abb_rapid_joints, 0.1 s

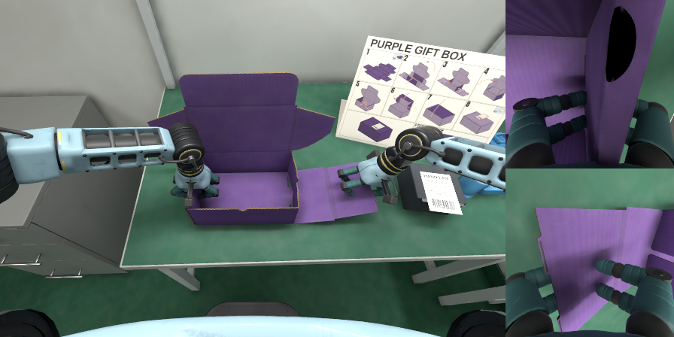R joints 68 64 -97 95 -84 54 114, 440 -268 36, 0 33 -94, -1 94 33, 14, tips 19 -17 109, 19 14 109, -19 15 109, -19 -15 110. L joints 74 37 -106 97 -109 71 158, 438 153 24, 0 8 -100, -3 100 8, 4, tips 19 11 108, 19 -9 108, -19 -9 108, -19 11 108. Torso joints 754. Base. Head 0 57. Camera 121 -2 641, 54 0 -84, 0 -100 0
T_ROB_R: MoveAbsJ [67.5,64.5,-97.1,95.4,-83.6,54.4,113.7], vmax, fine, tool0;
T_ROB_R: g_MoveTo 14.5;
T_ROB_R: Set_thumb [18.6,-17.1,109.0];
T_ROB_R: Set_index [18.6,13.6,109.4];
T_ROB_R: Set_middle [-18.6,15.4,108.9];
T_ROB_R: Set_ring [-18.6,-14.7,110.0];
T_ROB_L: MoveAbsJ [74.2,36.5,-105.8,96.5,-108.8,70.8,157.5], vmax, fine, tool0;
T_ROB_L: g_MoveTo 3.7;
T_ROB_L: Set_thumb [18.6,11.2,108.1];
T_ROB_L: Set_index [18.6,-8.7,107.7];
T_ROB_L: Set_middle [-18.6,-9.1,107.8];
T_ROB_L: Set_ring [-18.6,10.6,108.0];
Set_torso [753.7];
Set_base [0.0,0.0,0.0];
Set_head [0.1,57.1];

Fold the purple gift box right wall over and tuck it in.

T_ROB_R: MoveAbsJ [72.2,63.8,-99.4,99.6,-87.1,56.8,120.9], vmax, fine, tool0;
T_ROB_R: g_MoveTo 5.1;
T_ROB_R: Set_thumb [18.6,-11.1,106.0];
T_ROB_R: Set_index [18.6,8.6,105.4];
T_ROB_R: Set_middle [-18.6,8.4,104.9];
T_ROB_R: Set_ring [-18.6,-8.7,105.0];
T_ROB_L: MoveAbsJ [73.5,36.2,-106.1,95.6,-109.1,70.0,157.3], vmax, fine, tool0;
T_ROB_L: g_MoveTo 0.0;
T_ROB_L: Set_thumb [18.6,4.8,103.6];
T_ROB_L: Set_index [18.6,1.4,100.3];
T_ROB_L: Set_middle [-18.6,1.5,99.9];
T_ROB_L: Set_ring [-18.6,-0.4,99.0];
Set_base [0.0,-0.2,0.0];
